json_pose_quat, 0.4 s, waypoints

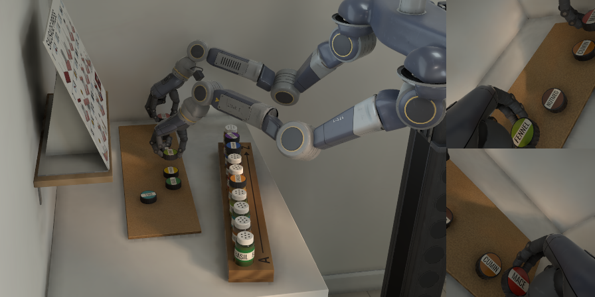R 588 -451 923, 1 -5 -100, 99 14 0, 35, tips 15 21 124, 24 71 125, 6 72 125, -10 40 61, -21 40 55. L 593 -219 916, 0 0 -100, -89 45 0, 34, tips 15 -22 124, 24 -71 125, 5 -71 125, -10 -40 62, -21 -39 56. Base. Camera 759 1364 1772, -17 -87 -47, -98 18 3
{"right": {"position": [0.588, -0.451, 0.923], "rotation": [0.021, 0.655, 0.756, -0.016], "gripper": 0.035, "thumb": [0.015, 0.021, 0.124], "index": [0.024, 0.071, 0.125], "middle": [0.006, 0.072, 0.125], "ring": [-0.010, 0.040, 0.061], "little": [-0.021, 0.040, 0.055]}, "left": {"position": [0.593, -0.219, 0.916], "rotation": [0.001, -0.525, 0.851, -0.001], "gripper": 0.034, "thumb": [0.015, -0.022, 0.124], "index": [0.024, -0.071, 0.125], "middle": [0.005, -0.071, 0.125], "ring": [-0.010, -0.040, 0.062], "little": [-0.021, -0.039, 0.056]}, "base": [0.000, 0.000, 0.000]}

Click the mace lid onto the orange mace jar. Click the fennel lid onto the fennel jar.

{"right": {"position": [0.557, -0.367, 0.965], "rotation": [0.019, 0.646, 0.763, -0.018], "gripper": 0.020, "thumb": [0.019, 0.061, 0.108], "index": [0.021, 0.050, 0.118], "middle": [0.006, 0.052, 0.117], "ring": [-0.009, 0.041, 0.057], "little": [-0.021, 0.041, 0.052]}, "left": {"position": [0.569, -0.155, 0.950], "rotation": [-0.003, -0.518, 0.856, 0.000], "gripper": 0.020, "thumb": [0.019, -0.060, 0.109], "index": [0.021, -0.049, 0.118], "middle": [0.005, -0.052, 0.118], "ring": [-0.009, -0.041, 0.057], "little": [-0.021, -0.040, 0.053]}}
